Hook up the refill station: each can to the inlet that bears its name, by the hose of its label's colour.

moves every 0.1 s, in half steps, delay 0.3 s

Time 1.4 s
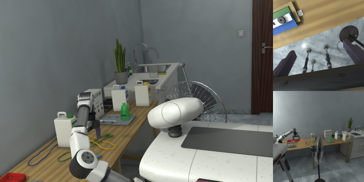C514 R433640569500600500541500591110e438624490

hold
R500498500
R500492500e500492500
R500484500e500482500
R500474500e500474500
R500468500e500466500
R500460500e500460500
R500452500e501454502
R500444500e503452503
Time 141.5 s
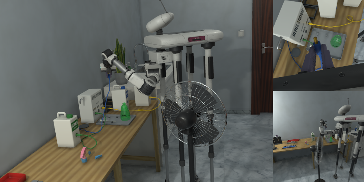C514 R441588762488577563598500518014e508601689

R527406497520498503500
R522408473525498504500
R517414447529498505500
R513418428531496504500e516508497
R509418418532496506500e516504497
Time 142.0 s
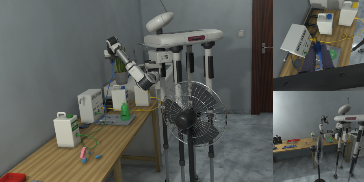C514 R450563765486565575598500518014e507594690

R509418418530496506500e512500498
R509418418530496506500e508498499
R509418418532496506500e506494500
R509416418532496508500e504488501
R509416418531494508500e492486503
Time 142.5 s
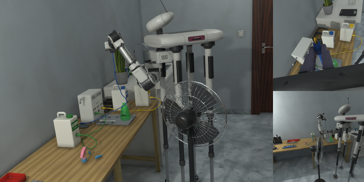C514 R453541745481541589598500521014e510595689

R509416418531494508500e477488506
R509418418530496506500e471480508
R508428425528496507500e469482509
R508436438524496507500e474480509
R504454456517498505500
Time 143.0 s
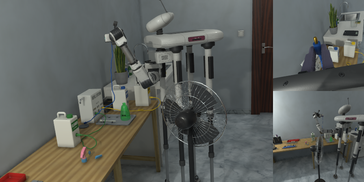C514 R455521725475517595597500525014e508592689

R503472471511498502500
R502486487
hold
hold
hold
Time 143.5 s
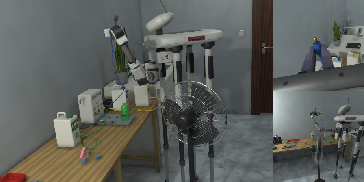C514 R457509712473500596596500527014e503587691

hold
hold
hold
hold
hold
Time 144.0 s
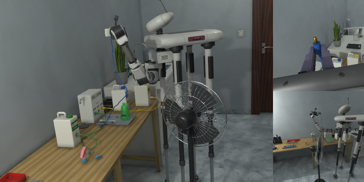C514 R457509712473500596596500527014e503586691

hold
hold
hold
hold
hold
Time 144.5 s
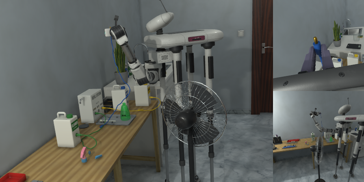C514 R457509712473500596596500527014e503586691

hold
hold
hold
hold
hold
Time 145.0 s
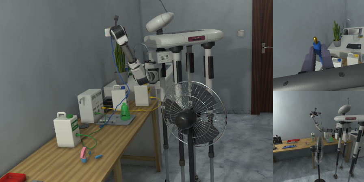C514 R457509712473500596596500527014e503586691

R492510503497500499500
R485524505493498498500
R472544510486494496500
R460564514479490495500
R450582520474488492500e507528495
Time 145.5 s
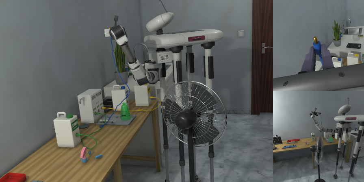C514 R456510712473501596596500527014e503587691

R442596521471488489500e509528495
R438600522470486487500e505528496
R440602521470486487500e501530497
R440602521470486487500e499528498
R439600519469486485500e504520499
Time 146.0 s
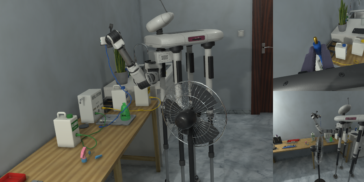C514 R442532717464525590593500537014e503594690

R439600519469486485500
R439600519471484485500
R439598519471484485500
R442600516471484483500
R445602513472484482500e498506501
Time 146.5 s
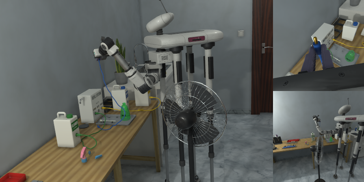C514 R428556722459550576588500548014e503600690

R445602511472484482500e496502501
R447602506472482480500e492500503
R447602506473482478500e482498504
R449602505473480478500
R449602505473480478500
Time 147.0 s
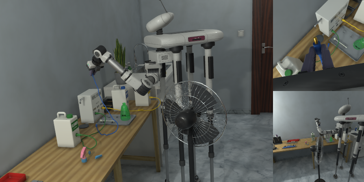C514 R411585726460575552579500561014e501603691

R449598505475482477500
R449600505477482476500e459490515
R449600505477480476500
R451600507476480474500
R453600506478482474500
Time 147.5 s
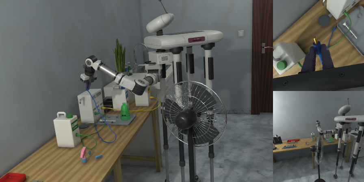C514 R399609727469590530569499572014e494603693

R453598506481482475500e436498535
R455600505483482476500
R458600506484484478500
R462606505487486481500
R463604503490486482500e443528548
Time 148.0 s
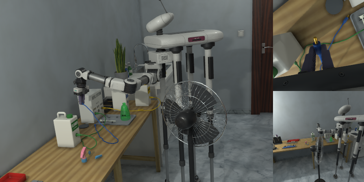C514 R385637729490599507554500584014e476602702

R465606502490488484500e446530551
R463604504490488484500e444526558
R466604506493488486500
R465596504493490486500
R470586504494492489500
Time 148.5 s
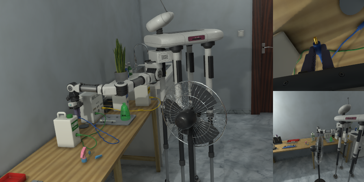C514 R377662730505600498545500589014e464608712

R475576507495494493500
R480560505
R485544505499500498500
R491528503
R492516503
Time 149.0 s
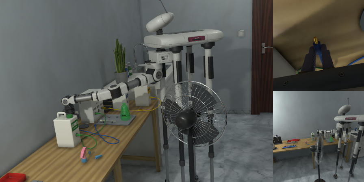C514 R369685731516599494538500593014e450616730

R496506501
hold
R500500500
hold
R500500500500500500519
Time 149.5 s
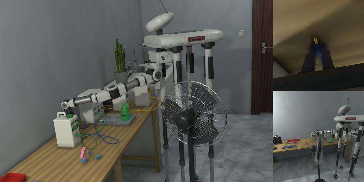C514 R367691732516598494538500593014e447619738

hold
hold
hold
hold
hold
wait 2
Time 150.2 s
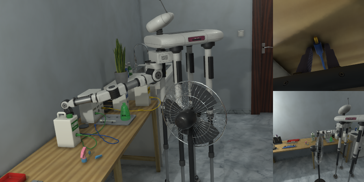C514 R367691732516598494538500593033e447619738

R500490500
R502476499
R507454495501498504500e516474460
R514440491503498508500e533474437
R531432480505498515500e559476403
R547432471508498523503e588486382
R562436459512496528500e614498377
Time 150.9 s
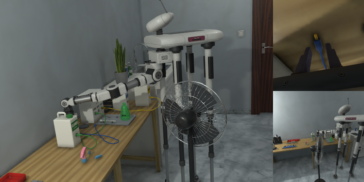C514 R367686732515599494538500593033e448617734

R570442452513496531500
R572446445515494535500
R569450437515494535500
R559460426513496531500e625526445
R545472416513498530500e607522462
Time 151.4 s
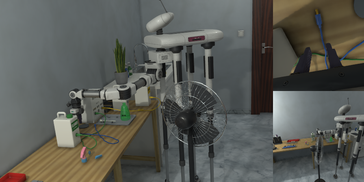C514 R382668722492600502535501594036e479615702

R527486403511496526500
R514498395510496522500
R503506395507498521500
R498514403505498520500
R490520425503498516500e511516502
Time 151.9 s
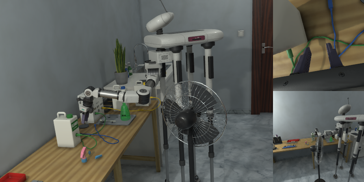C514 R393659701465593511531500595036e504622693

R486524450503498509500
R485524476502498506500
R488518491
R494510500
hold
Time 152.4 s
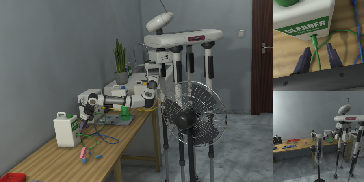C514 R392663682453587515529500596036e507626693

R498500501
hold
hold
R494508502500502500500
R489516504
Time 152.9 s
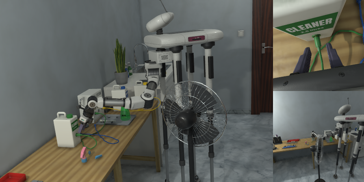C514 R390666681452586514529500596036e506627694

R483528506
R482534504
R487530505500502500500
R494518502
R499508498
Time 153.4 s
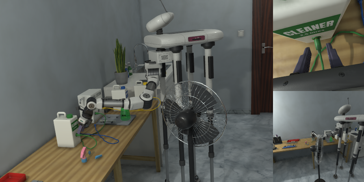C514 R388669681452587515530500596036e504628695

hold
hold
R500500500500500500464
hold
hold
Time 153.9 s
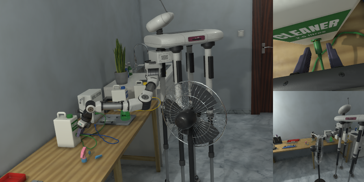C514 R387673682452587515531500595036e502630696

hold
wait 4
R493500505
R483500506
R466500512500500500500
R451500517
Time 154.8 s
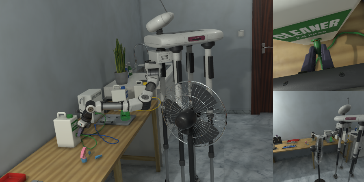C514 R387673681452587515530500595014e502630696

R442498523499500503500
R444496522e456486513
R446494521e456486513
R445494519e457488517
R443494520
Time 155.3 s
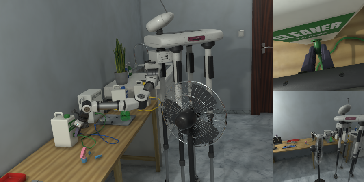C514 R379674684455588514530500596014e492627699

R443492520
R446492521
R448492521
R457492517
R466492512
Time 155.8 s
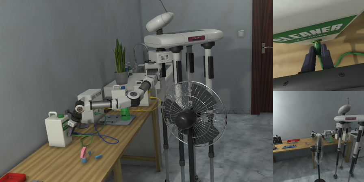C514 R367674687455588514530500595014e480624704

hold
R487490507
hold
hold
hold
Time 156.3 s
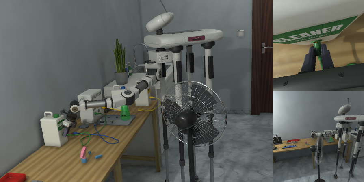C514 R360674690455588514530500595014e474623707

hold
R491492503
R489492504
R487492505
R487492505
R485492505
R485492505
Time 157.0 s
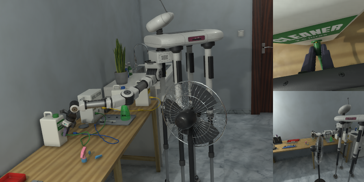C514 R359674690454588514530500595014e472623708

R485492505
R485492505
R485492505
R487492505
R487492507
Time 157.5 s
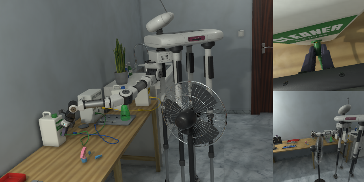C514 R357674691454588514530500595014e470622710

R486492507
R485492505
R485492505
R485492505
R485492505
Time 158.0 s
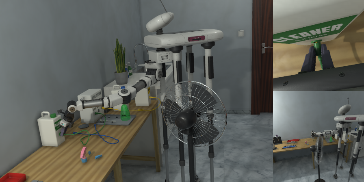C514 R354674692454588514530500595014e467621712

R485492505
R483492506
R500500500500500500500
hold
hold
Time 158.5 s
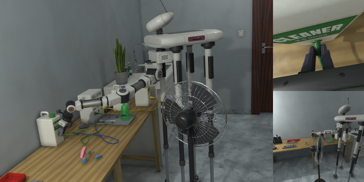C514 R353674692455588515530500595014e464620714

hold
hold
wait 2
R491500503
R481500507
R473500507487500505500
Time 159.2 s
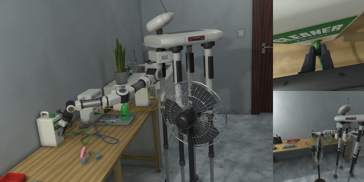C514 R353674692455588514530500595014e465620714

R470502506472500512500
R472502506462500518500
R477502506462500520500
R479502507485502512500
R480502509518502502500
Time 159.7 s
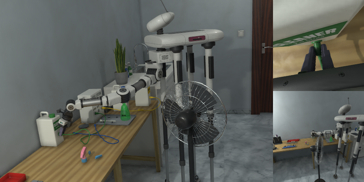C514 R352674692453588500530516594014e468621712

R478502510537502496500
R476502511540500494500
R474498516538502495500
R479500512527500499500
R479502512512498504500
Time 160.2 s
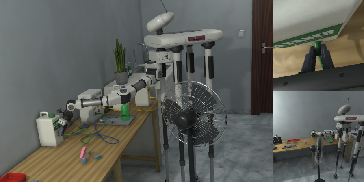C514 R352674692456589511530504595014e463619715

hold
hold
R481502511502500506500
R484502508
R495502504
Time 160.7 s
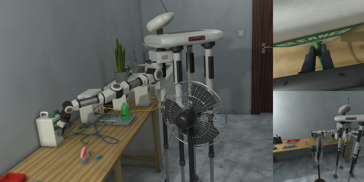C514 R352674692459589521530492595014e454614725

R503502503
R503502503
R503500503
hold
hold
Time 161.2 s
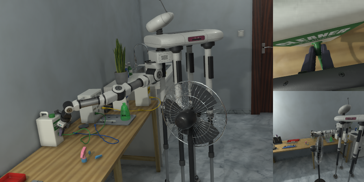C514 R352674692457588521529492595014e458617720

hold
R500500500500500500500
hold
hold
hold
R502500499501500502522
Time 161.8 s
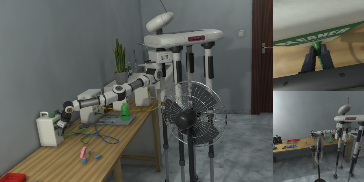C514 R352674692458588520529492595014e458617720

hold
hold
hold
hold
hold
hold
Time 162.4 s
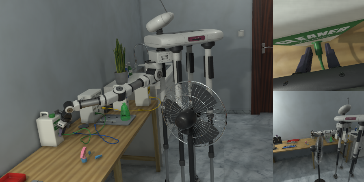C514 R352674692457588520529492595036e459618719

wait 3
R498500501
R498498501501502502500
hold
R500500500
hold
hold
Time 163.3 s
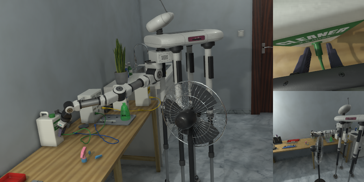C514 R352674692456588521530492595036e459617719

R504494499
R509484497500500500509
R517464494501500504500
R522440496501498508518
R523416500503498516500
R517400505504498522500e566502447
R498390507505500526500e547490464
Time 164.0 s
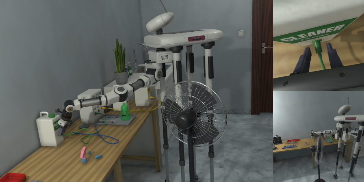C514 R354670692456587521530492595036e463618715

R477386508504500530500e522482479
R457386509505500532500
R445390511505498532500
R439406513504498530500
R440430515503500527500
